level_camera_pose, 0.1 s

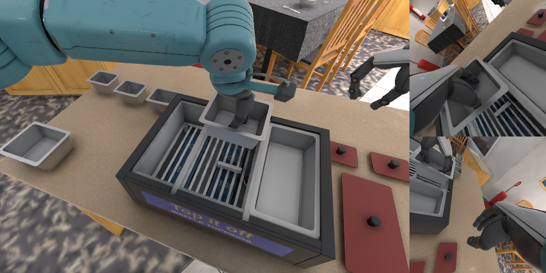R 350 271 334, 0 100 0, -58 0 82, 27, tips 15 26 125, 21 68 125, 4 67 125. L 71 318 288, -5 97 -22, -39 -22 -89, 37, tips 4 -38 121, 21 -94 125, 4 -84 126. Base. Head 0 50. Camera 457, 0 77 64, 100 0 0
R588568334500600500442500582027t500500500i500500500m500500500 L518579322495597478461478411037t500500500i500500500m500500500 B500500500 E500500

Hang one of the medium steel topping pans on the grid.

R588568334500600500442500582026 L518582322497597477462478410096t503551498m498463491 E501500
